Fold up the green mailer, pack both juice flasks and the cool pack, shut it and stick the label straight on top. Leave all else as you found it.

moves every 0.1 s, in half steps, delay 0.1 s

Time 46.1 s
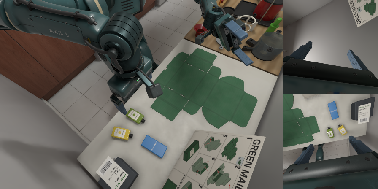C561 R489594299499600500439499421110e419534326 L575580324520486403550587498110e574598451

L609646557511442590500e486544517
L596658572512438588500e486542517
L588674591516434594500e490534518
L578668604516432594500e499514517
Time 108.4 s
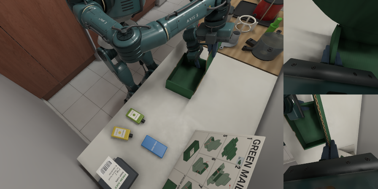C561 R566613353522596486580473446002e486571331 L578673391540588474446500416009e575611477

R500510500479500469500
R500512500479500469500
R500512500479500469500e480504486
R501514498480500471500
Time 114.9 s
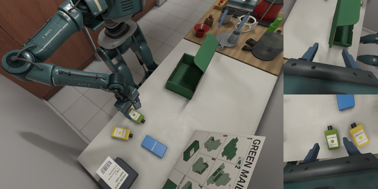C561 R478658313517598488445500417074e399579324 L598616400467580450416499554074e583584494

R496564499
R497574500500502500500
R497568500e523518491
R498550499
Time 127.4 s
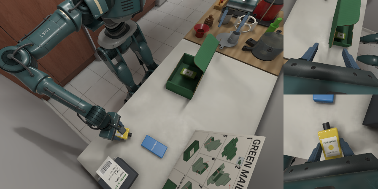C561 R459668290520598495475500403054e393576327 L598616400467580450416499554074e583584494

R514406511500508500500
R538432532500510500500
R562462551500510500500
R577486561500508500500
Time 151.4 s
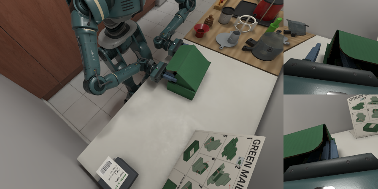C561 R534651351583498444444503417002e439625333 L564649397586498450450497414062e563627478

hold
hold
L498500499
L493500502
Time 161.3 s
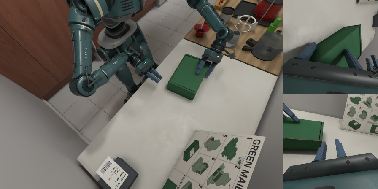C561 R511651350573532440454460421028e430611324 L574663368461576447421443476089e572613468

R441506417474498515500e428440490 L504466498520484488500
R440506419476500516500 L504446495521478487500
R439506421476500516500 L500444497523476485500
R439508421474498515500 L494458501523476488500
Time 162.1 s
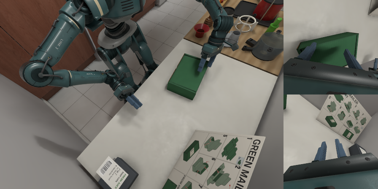C561 R484654315568525432471424442028e401587324 L573649368487593466427468440087e577601462

R440508419474500515500 L487478500523476488500e496468461
R439506420474498515500 L487478500523476488500e493468455
R439506420476498516500 L486478501522476489500e490472455
R439508420476498516500 L486480501520478491500
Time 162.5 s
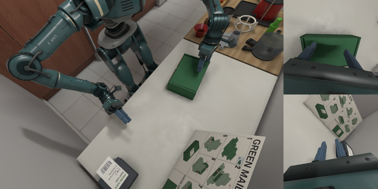C561 R470655297567520428482411458028e394581327 L570644368501598482437486424087e576595453

R439508420477498515500 L489482501519482493500
R439508420477500515500 L494490501512488495500
R440506419476500516500
R443506424477498515500
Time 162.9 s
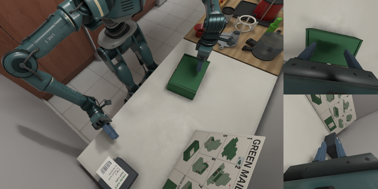C561 R456657279566515426494403475028e393580328 L567640368508600495448500415087e573590445

R447508430480498512500
R453506440484500510500
R466504456488500508500
R481502476493500505500
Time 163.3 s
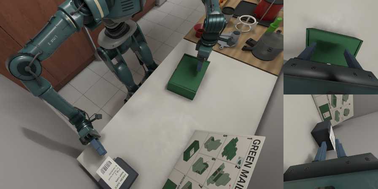C561 R444658264566510425504401490028e395583327 L567640368508600496448500414087e573590445

hold
hold
R502500501500502500500
hold
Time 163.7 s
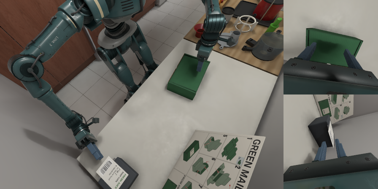C561 R442658261566509425506400493028e395584326 L567640368508600496448500415087e573590445

hold
R510498488
R519494477
R526496472e515504492
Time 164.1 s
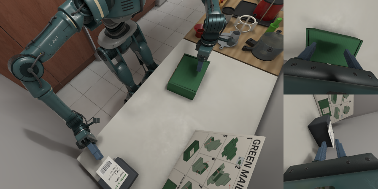C561 R443658260565509425506400493028e396584326 L567640368508600496448500415087e573590445

R526498472e519506490
R525498474
R518500478
R510500488
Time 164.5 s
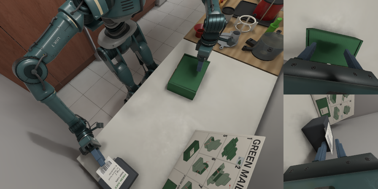C561 R448657254565509425506400493028e399585324 L567640368508600496448500415087e573590445

hold
R500500500
hold
R500500500500500500472
hold
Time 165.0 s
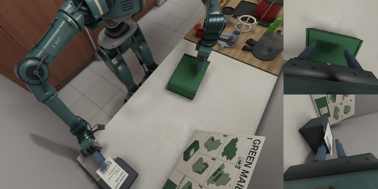C561 R450657252565509425506400493028e400586324 L567640368508600496448500415087e573590445

hold
hold
hold
hold
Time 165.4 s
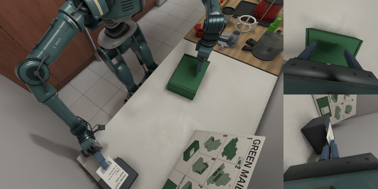C561 R450659252565510425507401492004e400586324 L567641368508600496448501415087e573590445

hold
hold
hold
R501472498 L499500502500500500460
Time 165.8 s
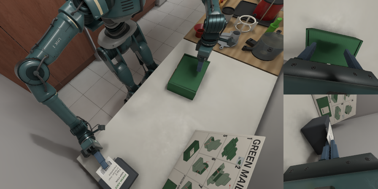C561 R450658252565510425507401493003e400586324 L567640368508600496448500415087e573590445

R507452495 L499500502500500500460
R509436492 L499498504500500500460
R513432497497500495500 L499498504500500500460
R523436519 L500498503500500500464
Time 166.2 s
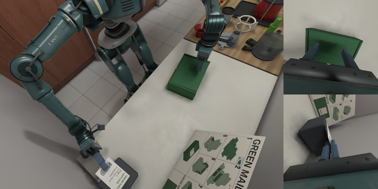C561 R451653251565513425509401491005e396582326 L567641368508600496448501415067e573590445

R537450549495498493500
R555474574
R562500582500498497500
R565506585501496498500
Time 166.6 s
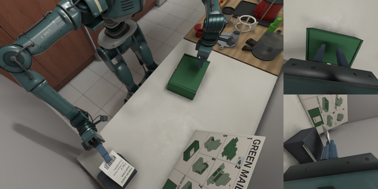C561 R459642259566509425507400494000e391576329 L567640369508600496448501415031e573590445

R563504584
R565502585498496499500
R566502583
R566502581500498500500
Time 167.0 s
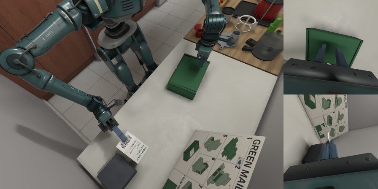C561 R473643278567509427506400494000e393579327 L567640368508600496448501415031e573590445

R566502583500496500500
R563502584500496500500e543528479
R566502583500496500500
R566500581
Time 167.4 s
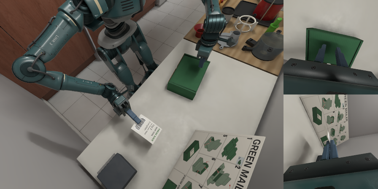C561 R488644296569509428506400494000e401585323 L567640368508600496448501415031e573590445

R564502582500496500500
R565502585
R564500582500498500500e577550491
R566502583500496500500e585548495
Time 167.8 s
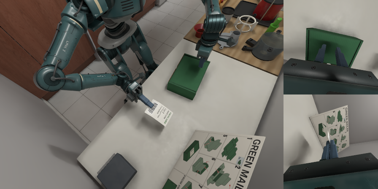C561 R502644314570509429506400494000e414594320 L567640368508600496448501415031e573590445

R566500583
R564502582500498500500
R564502582500498500500
R564500582500496500500e588548526
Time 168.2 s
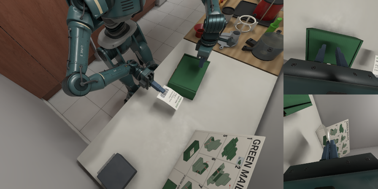C561 R517645332572509431506400494000e433606321 L567640368508600496448501415031e573590445

R564500582e590544533
R564500582e586542543
R563502581500498500500e581540549
R563502584500496500500e577536554
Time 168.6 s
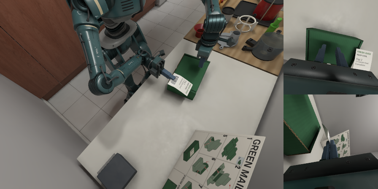C561 R531645350573509432507400494000e452617329 L567640368508600496448501415031e573590445

R558504577500496500500e569530555
R544516560
R526532540
R509540520
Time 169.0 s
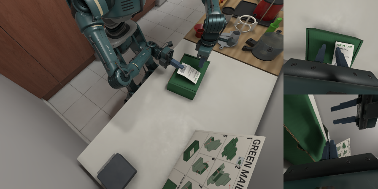C561 R544647367574509433507400495000e467624341 L567640368508600496448501415031e573590445

R498540509
R495526503
hold
R500502500
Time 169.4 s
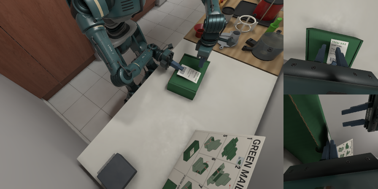C561 R544655370574509433506400494000e468628345 L567640368508600496448501415031e573590445

hold
L498504499
L494516492
L488532483
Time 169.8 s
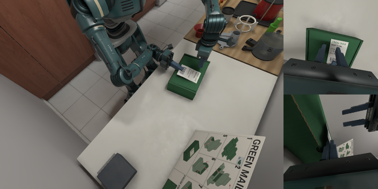C561 R544655370574509433507400494000e468628345 L567641368508600496448501415031e573590445

L480550471500498500500
L476560467
L480556473498498499500
L490544484498498499500
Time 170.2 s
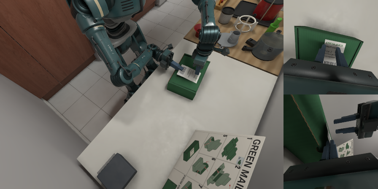C561 R544655370574509433507400494000e467628345 L563651363508600496449501414031e568595439

L495532493
L498526499
L500520500
R500500500
